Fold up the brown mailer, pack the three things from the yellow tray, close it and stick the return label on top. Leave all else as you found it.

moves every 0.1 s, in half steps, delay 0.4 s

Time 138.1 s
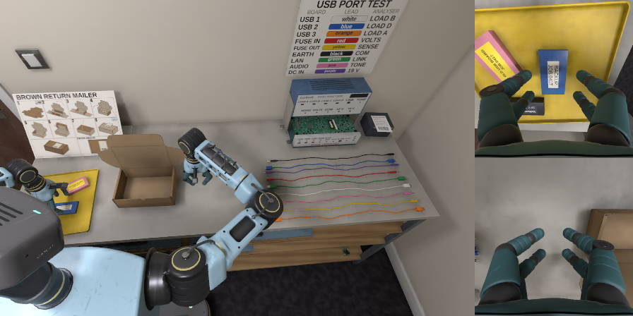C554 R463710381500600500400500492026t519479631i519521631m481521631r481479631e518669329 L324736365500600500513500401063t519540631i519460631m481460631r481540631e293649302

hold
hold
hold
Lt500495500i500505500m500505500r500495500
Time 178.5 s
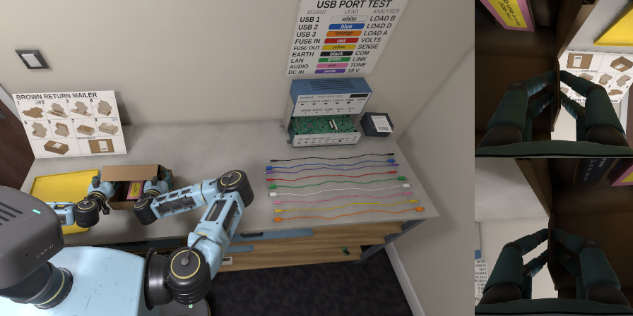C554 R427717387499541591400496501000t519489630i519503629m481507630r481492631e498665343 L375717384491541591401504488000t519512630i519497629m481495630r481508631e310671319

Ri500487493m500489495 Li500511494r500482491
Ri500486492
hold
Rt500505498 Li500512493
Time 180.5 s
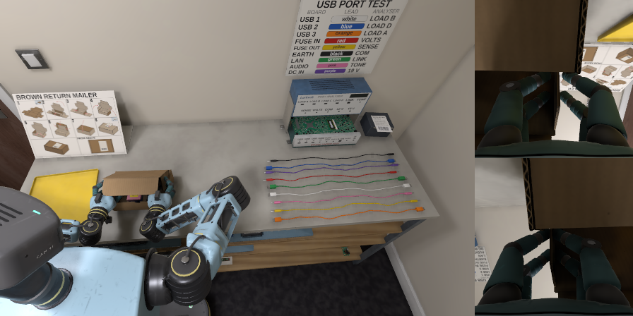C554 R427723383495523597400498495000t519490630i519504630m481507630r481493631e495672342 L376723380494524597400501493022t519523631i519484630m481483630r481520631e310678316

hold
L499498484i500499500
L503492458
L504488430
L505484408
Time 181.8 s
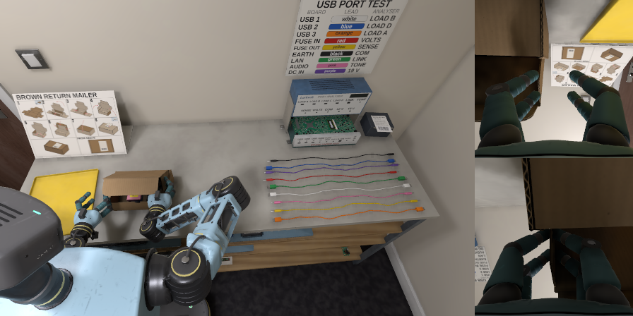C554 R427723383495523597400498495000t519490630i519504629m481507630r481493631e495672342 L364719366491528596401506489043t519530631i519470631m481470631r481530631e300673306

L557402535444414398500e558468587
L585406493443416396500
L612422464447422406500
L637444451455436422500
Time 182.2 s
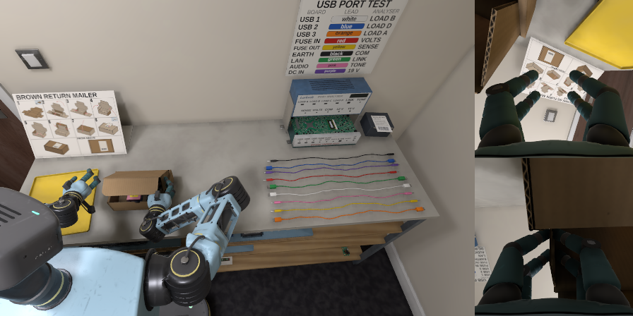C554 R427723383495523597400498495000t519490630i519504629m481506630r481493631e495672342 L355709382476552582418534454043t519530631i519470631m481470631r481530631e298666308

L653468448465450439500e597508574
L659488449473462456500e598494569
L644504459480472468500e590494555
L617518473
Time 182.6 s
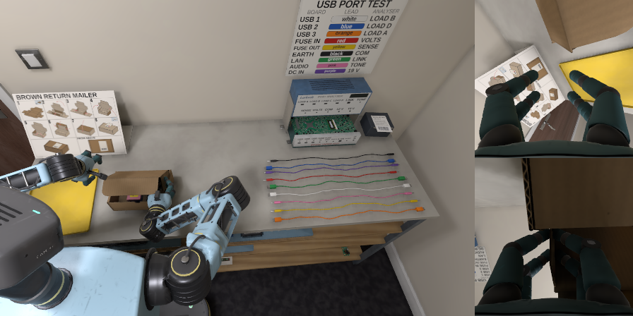C554 R427723383495523597400498495000t519490630i519504629m481506630r481493631e495672342 L369696381483584551472546416043t519530631i519470631m481470631r481530631e308662320

L579524484494492490500
L544520492
hold
hold
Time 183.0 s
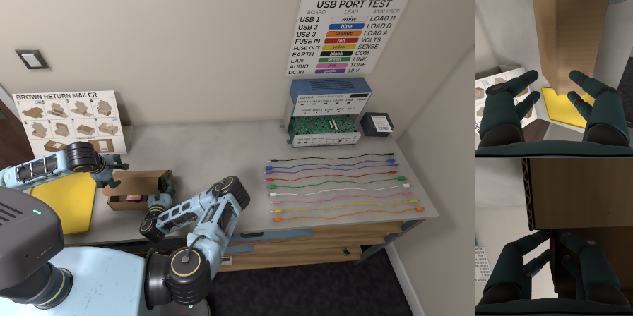C554 R427723383495523597400497495000t519490630i519504629m481507630r481493631e495672342 L395694373497594535503535406043t519530631i519470631m481470631r481530631e326662333

hold
Rr500517491
hold
hold
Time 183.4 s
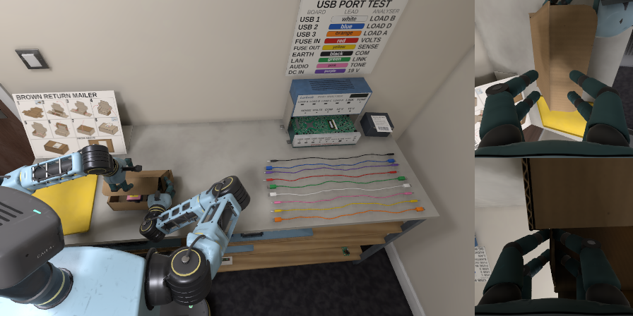C554 R427723383495523597400497495000t519490630i519504629m481506630r481493631e495672342 L401696373498594534505534406043t519530631i519470631m481470631r481530631e330663335

Rt500504499m500492497 L497500499
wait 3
R499500498500500500500
hold
hold
L499500498
R499498498500500500500
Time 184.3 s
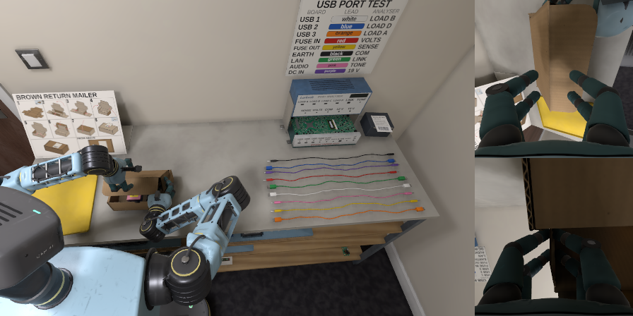C554 R427723383495523597400497495000t519490630i519504629m481507630r481493630e495672342 L400697373498594534505534406043t519530631i519470631m481470631r481530631e330663335

hold
hold
hold
Ri500485490 L499500498
R501504497497500495500t500502499i500492496m500496498r500508496 L507508500494500499500
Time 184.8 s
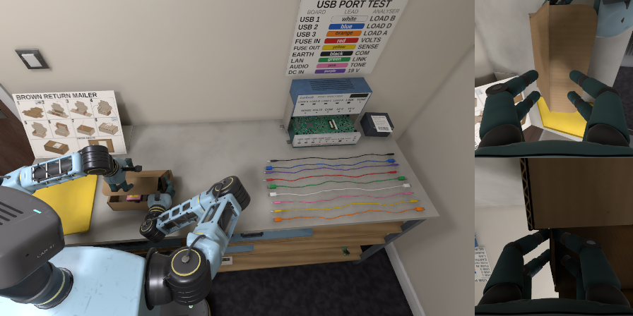C554 R427722383494522597400496495000t519489631i519504629m481507630r481493630e495672342 L400697373498594534505534406043t519530631i519470631m481470631r481530631e330664335

R502506499496500493500t500499500i500501500m500501500r500499500 L515516502488500500500
Rt500498500i500502500m500503500r500498500 L521522504483500499500
R502504496t500496500i500504500m500505500r500496500 L521522504483500499500
R503498475t500488500i500515500m500514500r500487500 L515514502
R504492449t500490501i500517501r500486500
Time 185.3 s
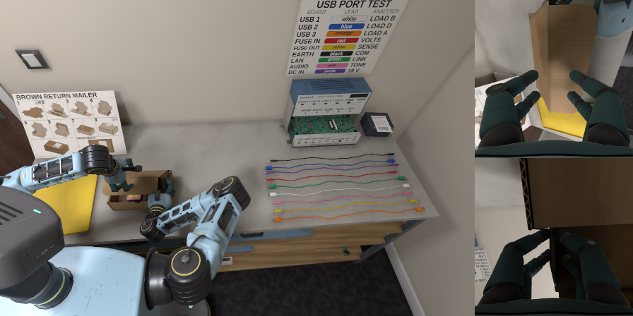C554 R427722383494523597400497495000t519489631i519505630m481507630r481492631e495672342 L401698373498595532505532405043t519530631i519470631m481470631r481530631e331664335

R504486422t500493500i500514501r500489500e508526486
R509484412i500507501m500505501r500495500e518542475 L501500497
R528486424t500499500e544544461
R555492445497500499500e574530448
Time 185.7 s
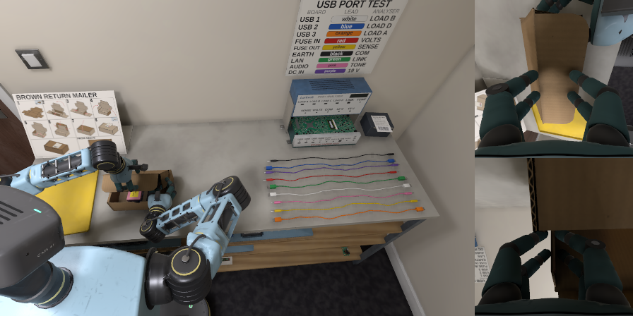C554 R427723382495524597400498495015t518481631i519513630m481515630r481485631e495672342 L404701374499597524505524403043t519530631i519470631m481470631r481530631e334665336

R585496485483496506500m500501500e617482438
R601502520462488511500e648428423
R585504551431480521500e652384416
R558506568407472529500e627368417
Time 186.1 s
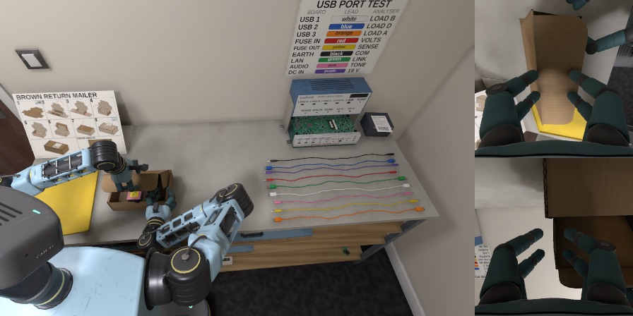C554 R430721369494525597400499495029t518477631i519522631m481522631r481477631e498677339 L404701373499597524505524403043t519530631i519470631m481470631r481530631e335665336

R523502561399470534500e582384438
R499496545403470536500e543404467
R486494530410472537500
R477496519414474536500e489450521
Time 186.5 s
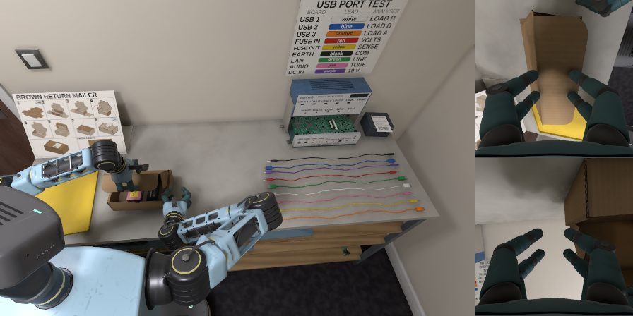C554 R445723374484552584401489488029t518477631i519523631m481523631r481477631e523664325 L405701374499597524505524403043t519530631i519470631m481470631r481530631e335665336

R469502507413474535500e477490531
R459508495415474533500e465516543
R457516487427476531500
R459524487446482524500
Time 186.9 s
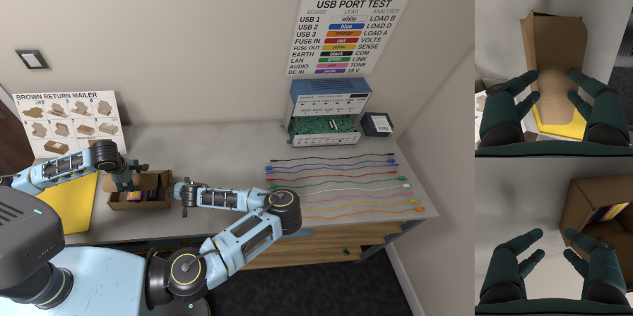C554 R445726379462581544408464486029t518477631i519523631m481523631r481477631e528651321 L404701374499597524505524403043t519530631i519470631m481470631r481530631e335665336

R469530491469488514500
R479534492
R487526494
R492514495498500501500
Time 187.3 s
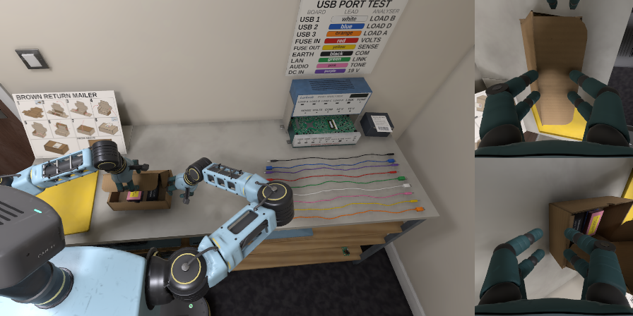C554 R439728377445584504416446494029t518477631i519523631m481523631r481477631e523654328 L404701374499597524505524403043t519530631i519470631m481470631r481530631e335665336

hold
hold
Rm500499500
hold
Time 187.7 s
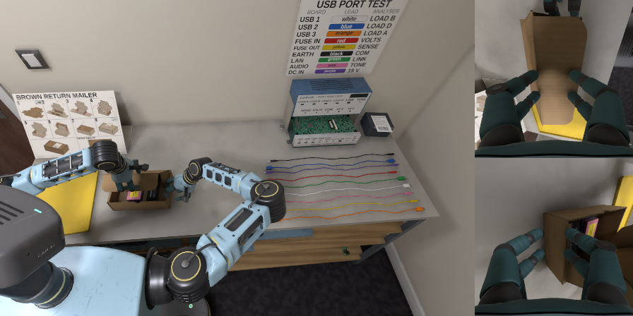C554 R436732377442582497418442495030t518477631i519523631m481524631r481477631e520657330 L404701374499597524505524403043t519530631i519470631m481470631r481530631e335665336

hold
hold
L494498499
Ri500499501m500498500
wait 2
L497500499
Rm500498501
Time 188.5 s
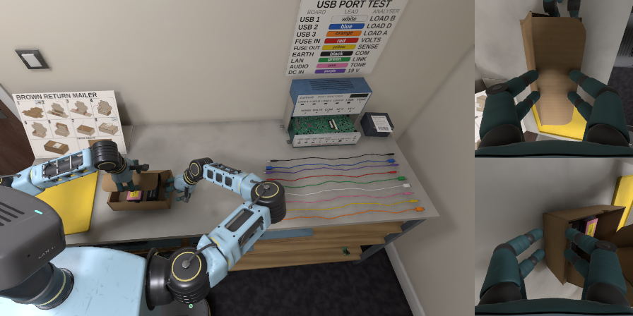C554 R436732377442581497419442496030t518477631i519523631m481524631r481477631e520658330 L404701374499597524505524403043t519530631i519470631m481470631r481530631e334665336

hold
L497502502497500499500
L494504506493500500500
L495512510491500501500
Rm500498500 L495520510493500500500
L496528509503500501500r500499500
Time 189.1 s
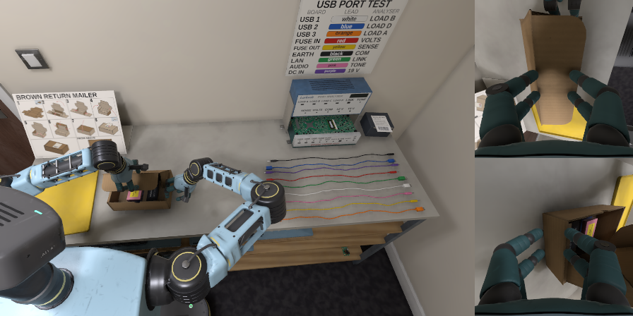C554 R436732377442581497419441496030t518477631i519523631m481523631r481477631e520658330 L404701374499597524505524403043t519530631i519470631m481470631r481530631e334665336

L496530509519500500500
L497532507531500500500
Rm500498499 L498536504533500501500
L497542502529500501500t499500501m500500501
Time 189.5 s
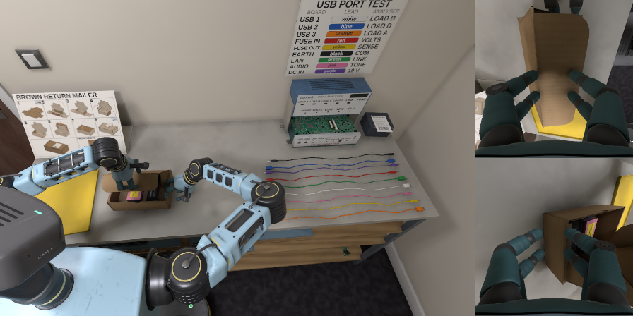C554 R436732377441581497419441496030t518477631i519523631m481523632r481477631e520658330 L404703375498598520505521402044t519530631i519470631m481470631r481531631e335666336

L497550502522500501500i500501501
L497552499517500501500
L498550492514500501500r500499500
L498546485514500501500m500501500
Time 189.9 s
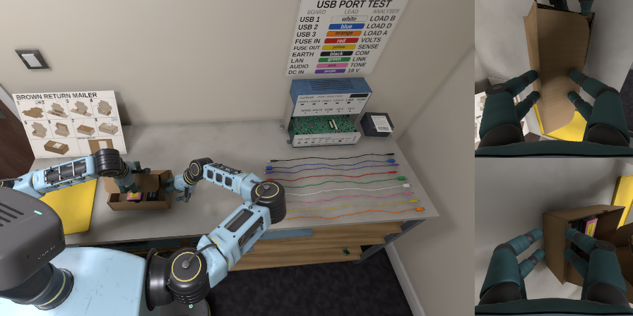C554 R436732377442581497419441496030t518477631i519523631m481523631r481477631e520658330 L404708377498594534505534406044t519530631i519470631m481470631r481531631e333668335

L497542480514500501500i500500499
Ri500500501 L498540478514500501500e492514491
L499540475513500502500m500501499
R505496497 L499536475502500499500
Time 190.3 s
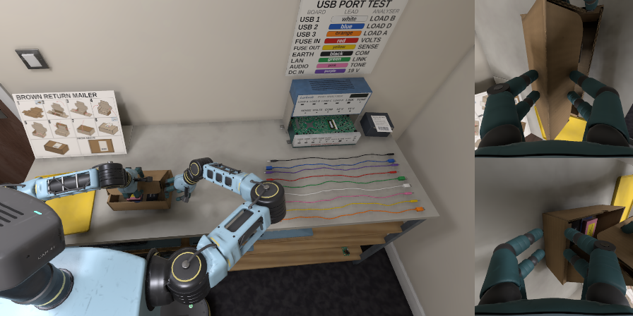C554 R436732377442581497419441496030t518477631i519523631m481523631r481477631e520658330 L404715376497590543505543410044t518530631i519470632m481469632r481530631e332671333

R520476497 L498530471480500498500t501499499i500502500
R533454503510492489500 L498526471463500497500t501498499i500502500
R541436513528476476500i500500499m500501500 L500524469454500498500t500495499i500508499m500508499r500492499
R539436518548460459500 L500526474456500497500t500494499i500510499m500510499r500491499
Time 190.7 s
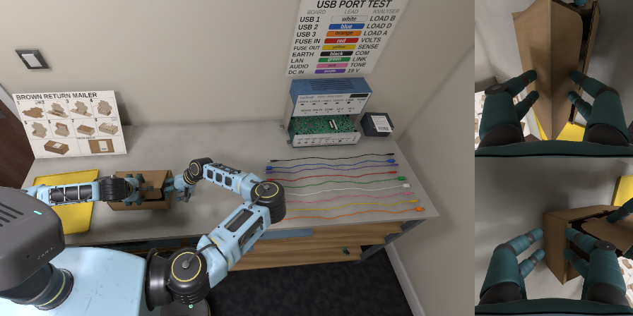C554 R437732376442581497419442496030t518477631i519523631m481523631r481477631e520658330 L404722373497587550504550414047t518531632i519467631m481467631r481531631e330675331

R532444525564446444500 L501530478466500498500t500501500i500503500m500502500r500501500
R525454529573438436500e483448518 L499530487477500497500r500504500
R521460534577434431500e478450521 L498526492487500498500
R519462535579432430500e478452518 L497518495
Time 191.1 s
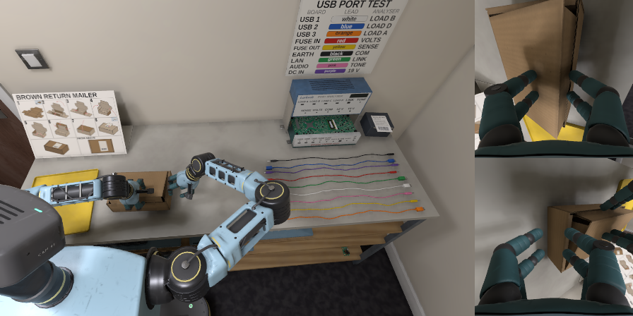C554 R442724378450587501415451482030t518477631i519523631m481522631r481477631e523653328 L404726368498595531505531405040t519527631i519470631m481470631r481526631e331676331

R519462535581432429500e481464514
R520462532581430429500
R520462532581430429500
R520464532582432431500
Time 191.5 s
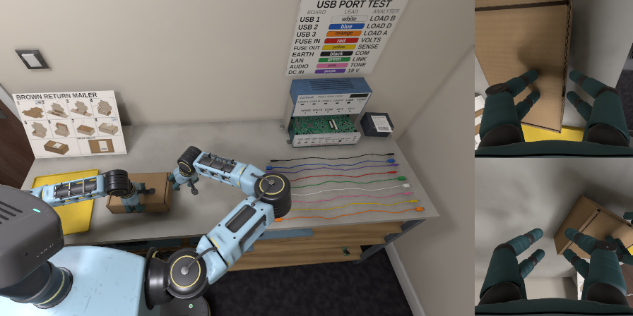C554 R447718384478594525419497441030t518477631i519523631m481523631r481477631e521645329 L404730367499598521505521402044t519530631i519469631m481469631r481529631e332678330

R521466534580432432500 Lm500502500
R519470531574438438500e519518486 Li500503501m500503501
R516472526565446446500e525528480
R512480516548460459500e521534480
